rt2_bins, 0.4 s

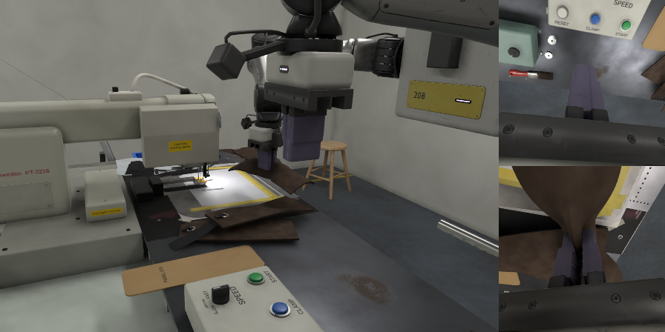R 446 -208 110, 0 -1 -100, -93 -37 0, 7. L 653 292 289, 0 0 -100, 0 -100 0, 0. Camera 869 638 390, -39 -88 -29, -92 40 2

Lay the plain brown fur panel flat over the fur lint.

0 132 203 128 127 129 144 239 128 128 128 128 128 128 254
